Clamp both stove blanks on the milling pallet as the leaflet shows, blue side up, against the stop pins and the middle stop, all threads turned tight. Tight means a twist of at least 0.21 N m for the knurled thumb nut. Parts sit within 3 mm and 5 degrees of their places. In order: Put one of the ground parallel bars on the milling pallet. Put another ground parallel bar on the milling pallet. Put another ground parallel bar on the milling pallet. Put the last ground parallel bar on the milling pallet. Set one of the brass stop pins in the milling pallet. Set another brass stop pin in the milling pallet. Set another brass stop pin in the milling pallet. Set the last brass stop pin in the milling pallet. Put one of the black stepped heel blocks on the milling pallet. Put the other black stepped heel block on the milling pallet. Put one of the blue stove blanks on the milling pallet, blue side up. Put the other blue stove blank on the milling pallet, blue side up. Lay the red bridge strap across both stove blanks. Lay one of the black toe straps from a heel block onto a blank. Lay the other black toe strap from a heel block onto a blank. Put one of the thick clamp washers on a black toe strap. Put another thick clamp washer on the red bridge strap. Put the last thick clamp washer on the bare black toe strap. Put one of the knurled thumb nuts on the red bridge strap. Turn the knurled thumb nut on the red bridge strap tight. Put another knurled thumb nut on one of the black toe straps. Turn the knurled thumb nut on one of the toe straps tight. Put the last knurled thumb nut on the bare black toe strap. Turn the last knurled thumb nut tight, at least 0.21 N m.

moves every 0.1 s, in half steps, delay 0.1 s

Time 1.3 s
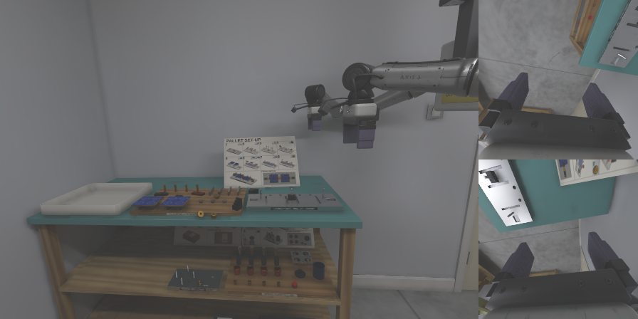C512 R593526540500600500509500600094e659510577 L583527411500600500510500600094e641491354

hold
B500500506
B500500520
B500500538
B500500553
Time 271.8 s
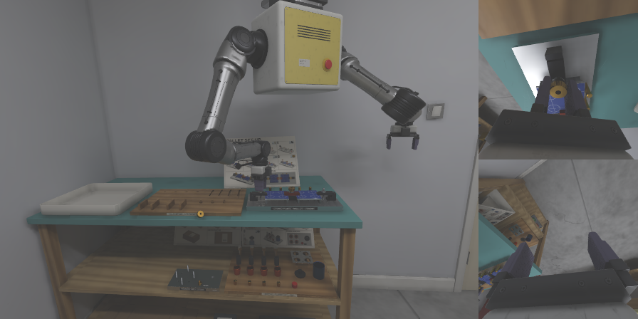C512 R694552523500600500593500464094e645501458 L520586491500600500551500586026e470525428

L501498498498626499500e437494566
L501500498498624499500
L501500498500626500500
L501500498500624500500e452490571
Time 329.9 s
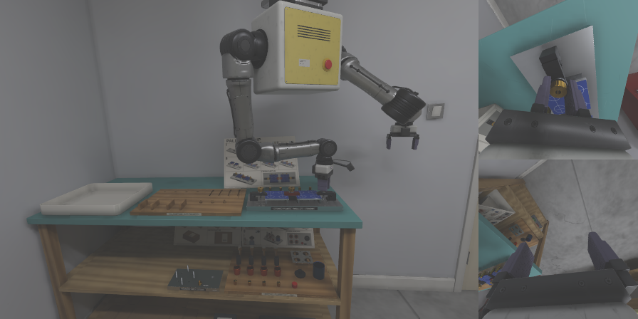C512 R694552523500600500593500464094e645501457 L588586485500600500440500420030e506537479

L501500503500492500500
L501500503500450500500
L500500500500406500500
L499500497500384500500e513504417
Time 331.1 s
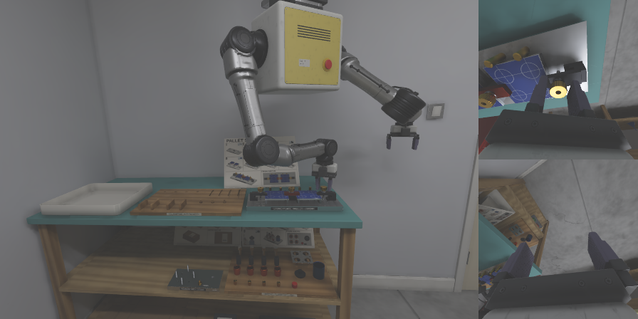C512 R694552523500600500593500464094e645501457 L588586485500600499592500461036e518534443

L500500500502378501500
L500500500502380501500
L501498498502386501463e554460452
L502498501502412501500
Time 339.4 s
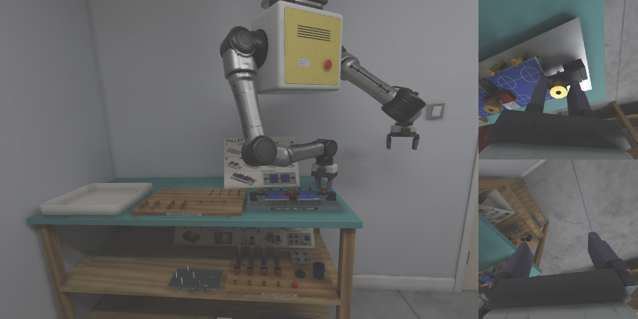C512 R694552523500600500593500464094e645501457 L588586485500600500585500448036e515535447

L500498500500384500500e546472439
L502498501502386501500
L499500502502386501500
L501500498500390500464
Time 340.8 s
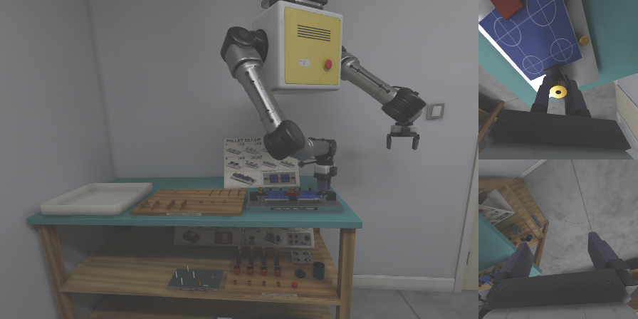C512 R695552523500600500593500464094e645501457 L588586485500600500568500573027e534523426

L499498502500620500500
L500500500500620500500
L500500500500620500500e446534562
L500500500500622500500
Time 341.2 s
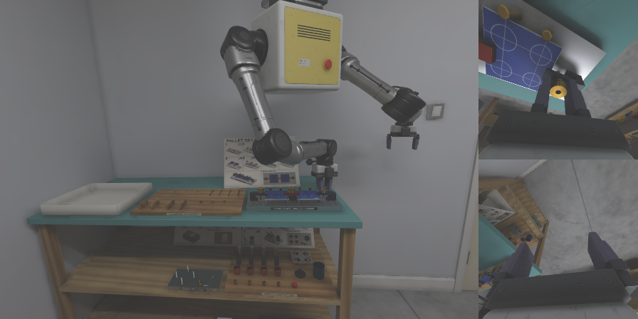C512 R694552523500600500593500464094e645501458 L588586485500600500600500509026e524530435

L500500500500624500500
L500500500500622500500
L500500500500622500500e459520583
L500500500500622500500
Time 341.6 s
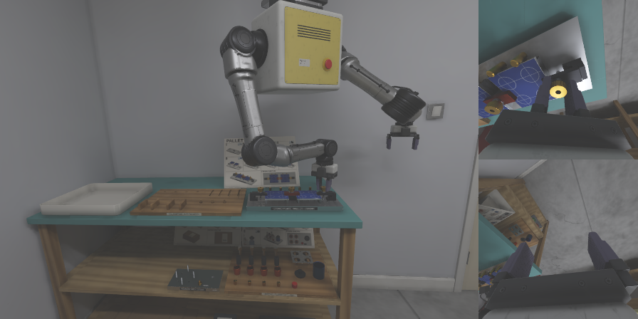C512 R694552523500600500593500464094e645501458 L588586485500600500572500430026e514536449

L500500500500622500500
L500500500500622500500
L500500500500620500500
L500500500500612500510e486492589
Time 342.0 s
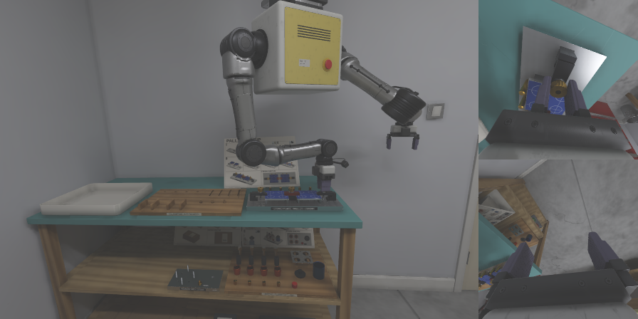C512 R694552523500600500593500464094e645501457 L588586485500600500493500400026e508538466

L500500500500574500500
L500500500500530500500
hold
L501498498500492500500
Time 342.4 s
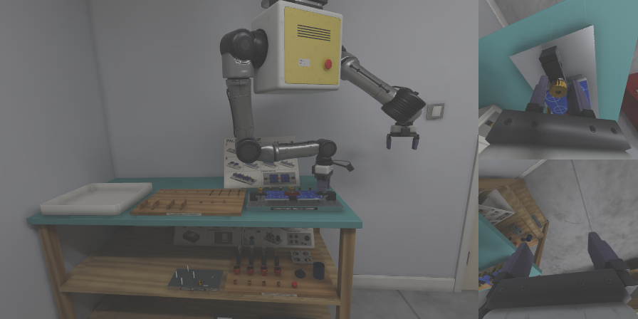C512 R694552523500600500593500464094e645501458 L587587485500600500443500418036e506537479

L502498501500454500500
L501500498500414500500
L501502498500392500500
L500500500500386500500
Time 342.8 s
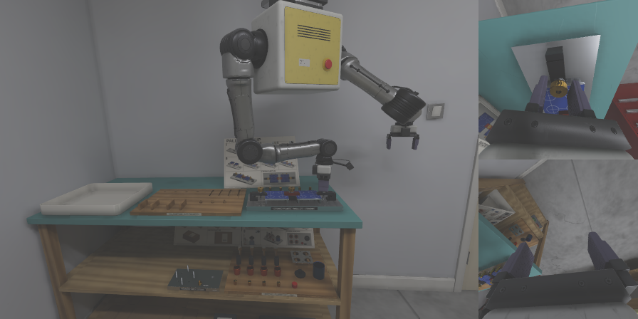C512 R694552523500600500593500464094e645501458 L588586485500600500469500405036e507537472

L499500502500386500500
L500500500500388500500e525494423
L500500500502388501500
L500500500502388501500
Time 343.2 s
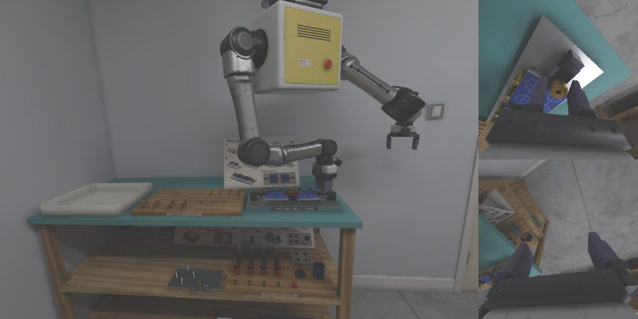C512 R694552523500600500593500464094e645501458 L588586485500600499548499412036e512537455

L501498498500388500500e537480431
L500500500500388500500
L501498503502386501500
L501500498502388501500
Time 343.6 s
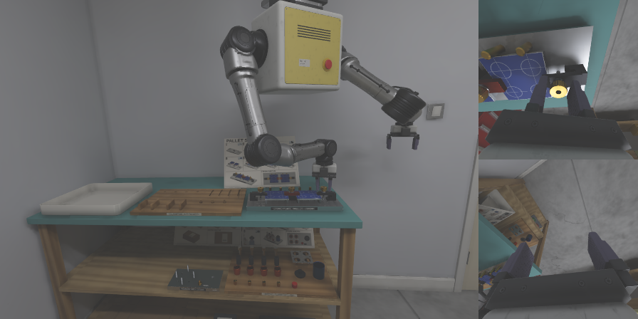C512 R694552523500600500593500464094e645501457 L588586485500600499596499473036e519533440

L501500498500388500500e547466447
L500500500500392500463
L501498503502416501500
L501500498502446501500
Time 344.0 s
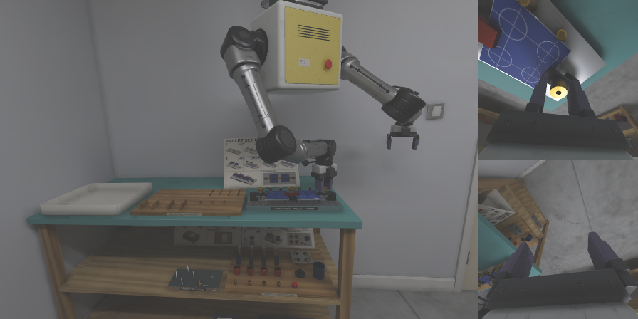C512 R694552523500600500593500464094e645501458 L588586485500600500587500550036e529526429

L500500500500474500500
hold
L500498500500498500500
hold
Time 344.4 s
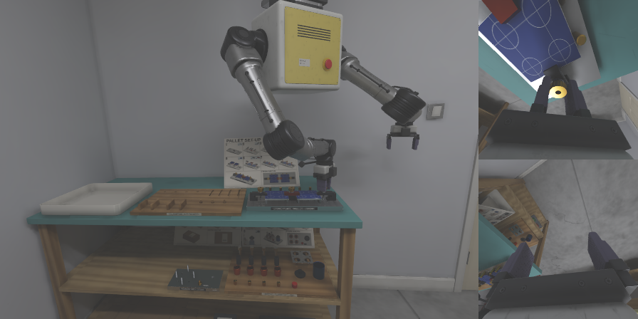C512 R694552523500600500593500464094e645501458 L588586485500600500572500570028e533523426

hold
hold
L500498500500544500500e473520518
L500498500500588500500
L500498500500610500500
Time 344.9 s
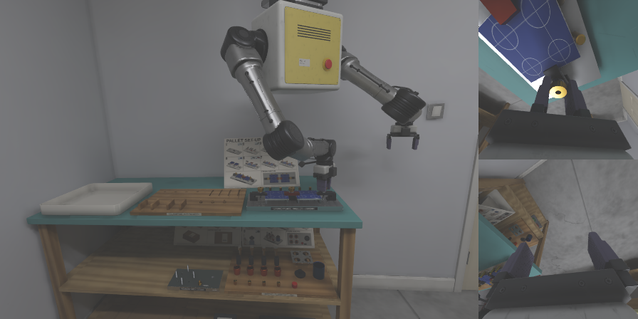C512 R695552523500600500593500464094e645501458 L588586485500600500578500563027e532525427

L500498500500612500500e448534552
L500498500500612500500
L500498500500612500500
L500498500501610498500e454526565
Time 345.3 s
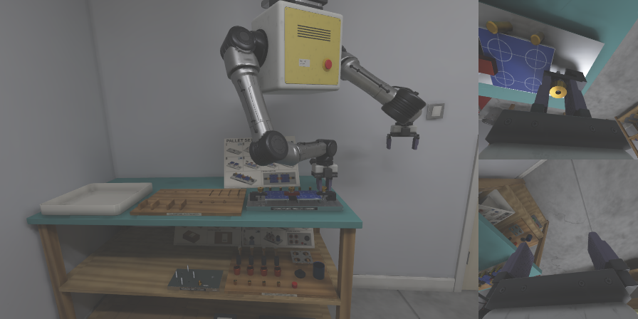C512 R694552523500600500593500464094e645501457 L588586485500600500599500489027e522532438

L500498500501610498500
L500500500500610500500
L500500500502610501500
L500500500500610500500
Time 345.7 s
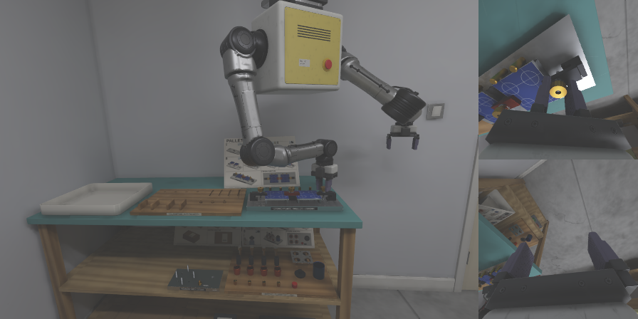C512 R694552523500600500593500464094e645501458 L588587485500600500563500422027e513536451

L500500500500612500500e473506583
L500500500500612500500
L500500500500602500510
L500500500500566500509
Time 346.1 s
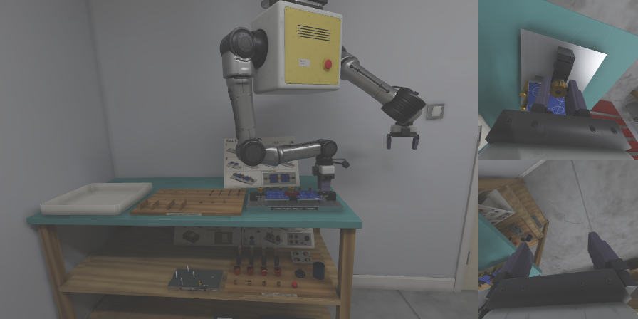C512 R694552523500600500593500464094e645501458 L588587485500600500489500401027e508538467

L500500500502526501500
hold
L502498501500492500500
L502498501500452500500
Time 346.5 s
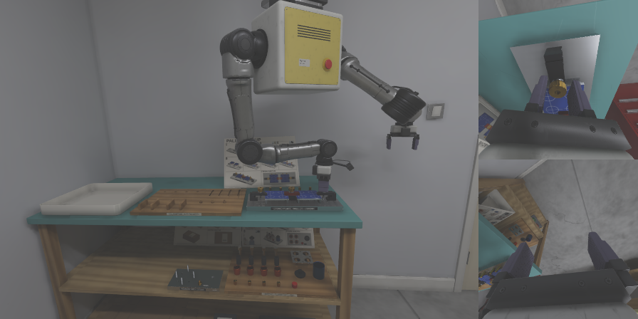C512 R694552523500600500593500464094e645501458 L588587485500600500460500408037e507537473

L500500500500408500500
L499500497500384500500
L498500499500380500500e523496419
L500500500501380498500
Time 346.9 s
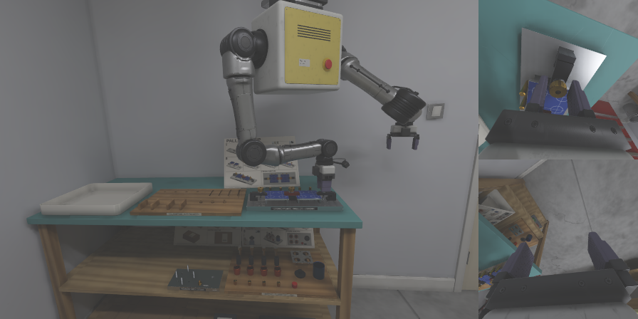C512 R694552523500600500593500464094e645501458 L588586485500600500512500401036e509538462

L500502500500380500500
L501500498500380500500
L502498501500380500500e544476428
L500498500502380501500
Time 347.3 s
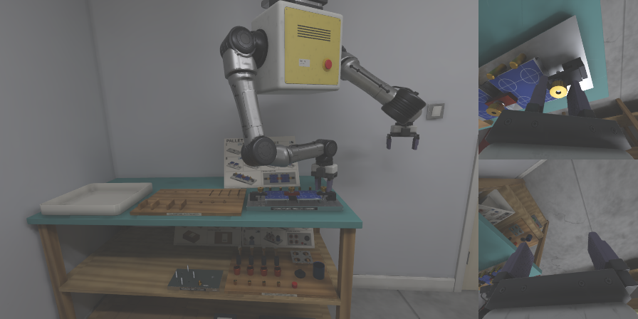C512 R694552523500600500593500464094e645501457 L588587485500600500583500444036e516535446

L500500500502380501500
L501500498500380500500e552466441
L500500500500386500464
L499500502500412500500
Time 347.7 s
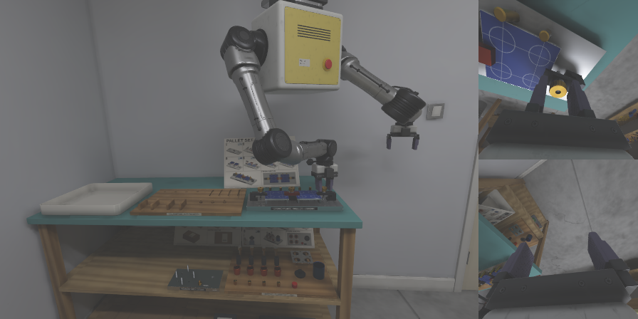C512 R694552522500600500593500464094e645501458 L588587485500600500597500526036e526528432

L501500498500444500500
L500500500502474501500
hold
hold
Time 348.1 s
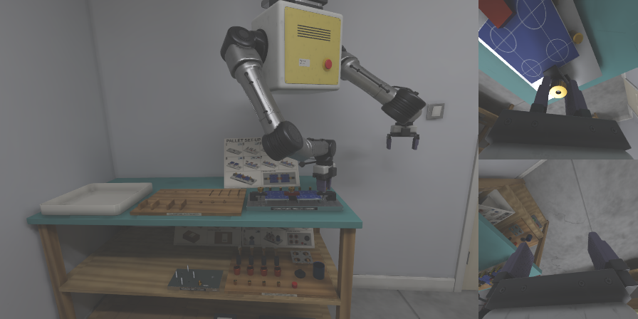C512 R694552523500600500593500464094e645501458 L588587485500600500575500566028e533524427

L500500500500500500500
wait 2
L500500500500524500500
L500500500500546500500e474520521
L500500500500558500500
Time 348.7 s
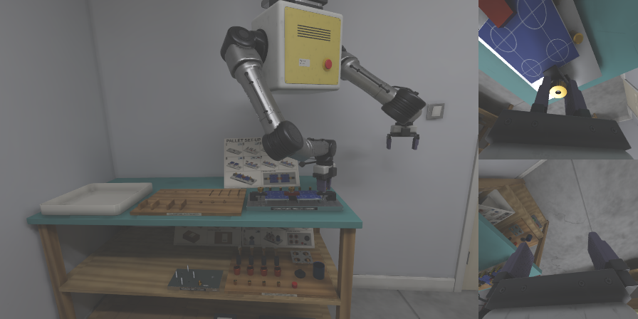C512 R694552523500600500593500464094e645501458 L588587485500600500578500562027e532524427

L500500500500560500500
L500500500500560500500
L500500500500560500500
L500500500500558500500
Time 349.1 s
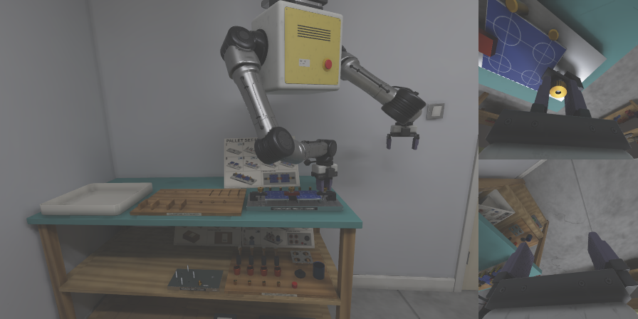C512 R694552523500600500593500464094e645501458 L588587485500600500597500525027e526529432

L500498500500558500500e470518533
L500498500500560500500
L500498500500560500500
L500498500500558500500
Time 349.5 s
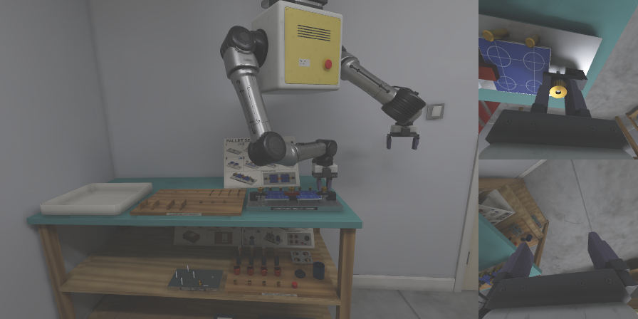C512 R694552523500600500593500464094e645501458 L588587485500600500599500483027e521532439

L500498500500556500500
L500498500500544500500
L500498500500530500500
L500498500500522500500
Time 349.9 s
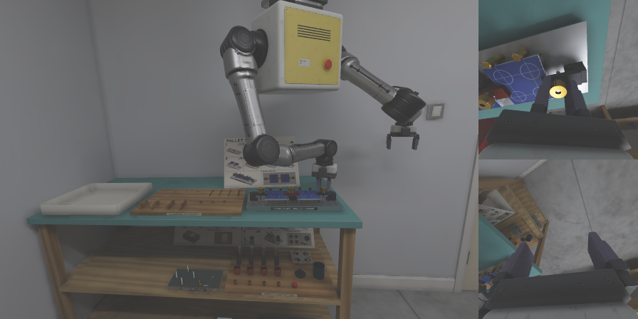C512 R694552523500600500593500464094e645501458 L588587485500600500586500448027e517534444

L500500500500494500500
hold
hold
hold
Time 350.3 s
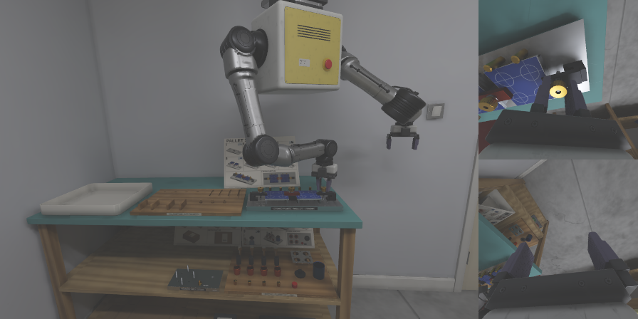C512 R694552523500600500593500464094e645501458 L588587485500600500585500447027e517534445

hold
L500500500500522500500
L502500501500546500500
L502500501500562500500
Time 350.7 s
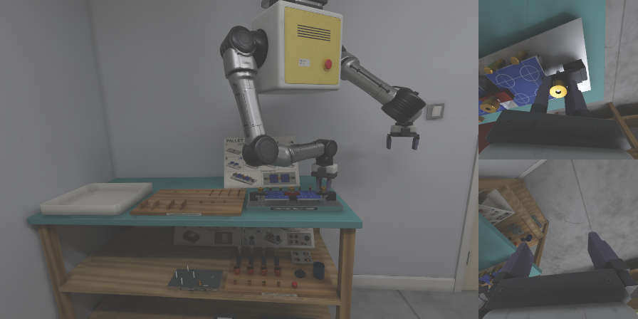C512 R694552523500600500593500464094e645501458 L588587485500600500579500439027e516535445

L502500501500562500500
L501500498500562500500
L501500498500562500500e480508547
L500500500500562500500
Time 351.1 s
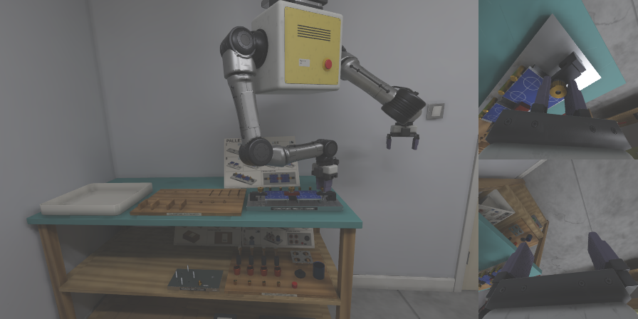C512 R694552523500600500593500464094e645501458 L588587485500600500546500411027e513536453

L500500500500562500500
L500500500500562500500
L500500500500562500500
L500500500500562500500
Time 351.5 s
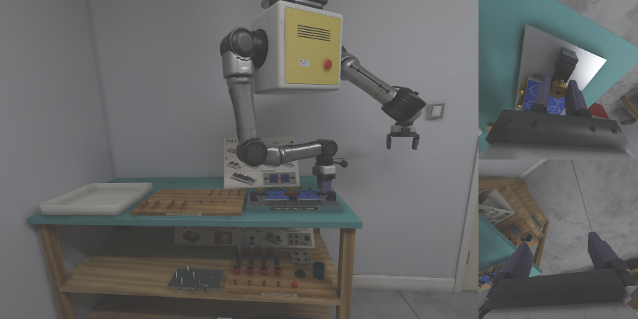C512 R694552523500600500593500464094e645501458 L588587485500600500505500400028e509538462

L500500500500558500500
L500500500500538500500
hold
hold
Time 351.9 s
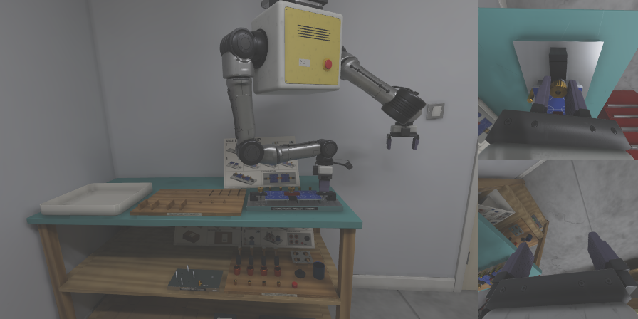C512 R694552523500600500593500464094e645501458 L588587485500600500473500404027e508538470

hold
L500500500500502500510
hold
hold
hold
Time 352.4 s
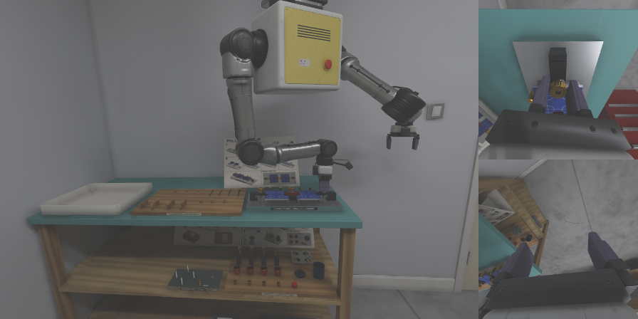C512 R694552523500600500593500464094e645501458 L588587485500600500472500404035e507538470

L500500500500500500500
hold
L500492500
L500474500
L500456500
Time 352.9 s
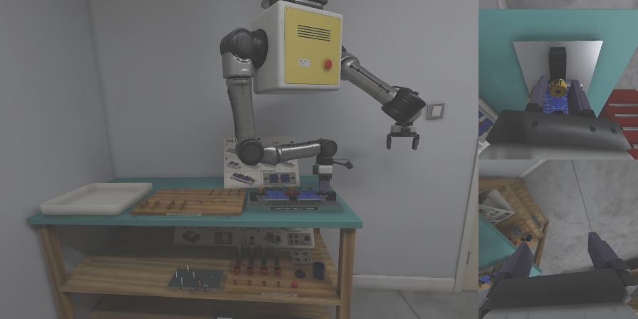C512 R694552523500600500593500464094e645501458 L588585485500600500472500404036e507538470

L500444500
L500444500500500500533
L500452500
L500468500
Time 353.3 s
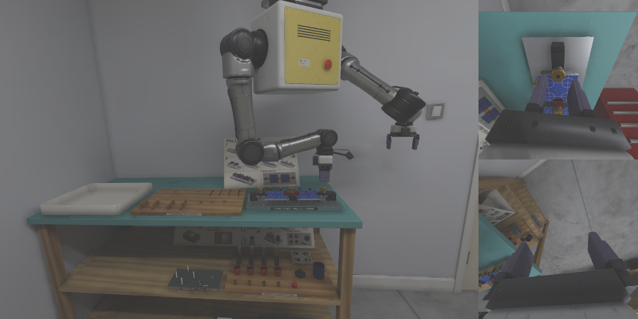C512 R694552523500600500593500464094e645501458 L588575485500600500472500404036e508538470

hold
L500496500
L500500500
hold
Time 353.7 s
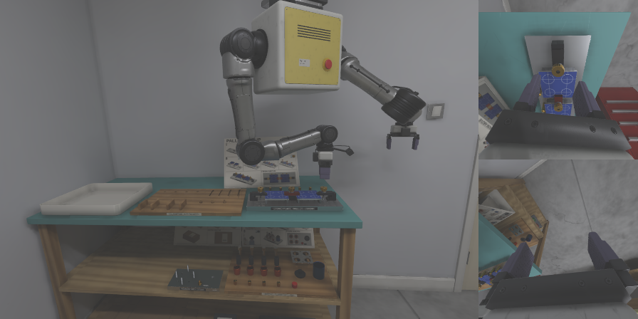C512 R694552523500600500593500464094e645501458 L588572485500600500472500404061e508537470

hold
hold
L502480501499500494500
L503458499499500487500e489500505
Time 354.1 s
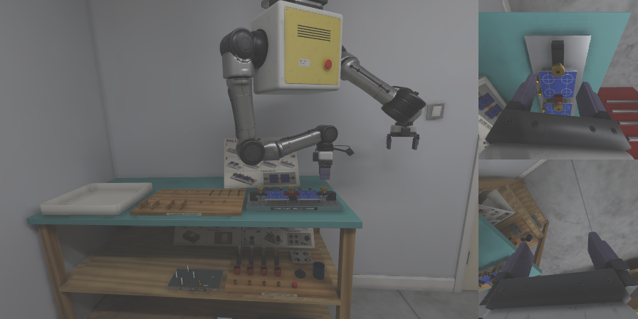C512 R694552523500600500593500464094e645501458 L588571485500600500472500404069e508537470

L503434499499500480500
L504424498498500477500
L504430501497500479500
L504448501498500484500
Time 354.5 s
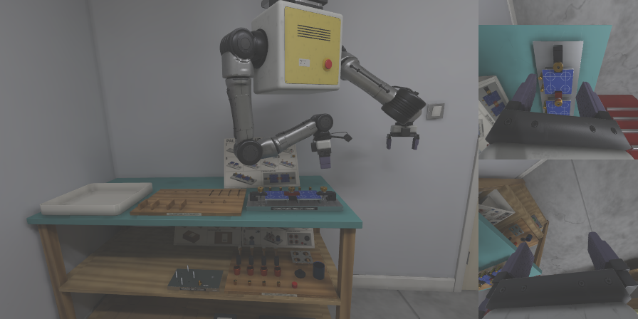C512 R694552523500600500593500464094e645501458 L589558485514599499472503404069e506538470

L502474501498500492500
L500490500
hold
hold
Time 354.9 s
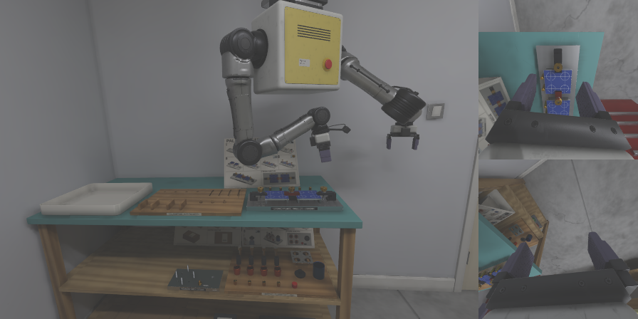C512 R694552523500600500593500464094e645501458 L589553485520598498472503404069e505538470

hold
hold
hold
hold
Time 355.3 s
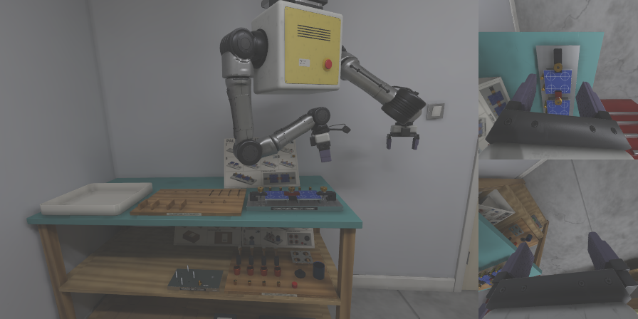C512 R694552523500600500593500464094e645501458 L589553485520598498472503404069e505538470

hold
hold
hold
hold
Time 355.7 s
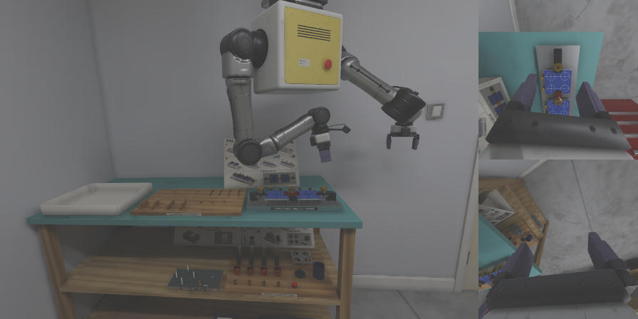C512 R694552523500600500593500464094e645501458 L589553485520598498472503404069e505538470

done
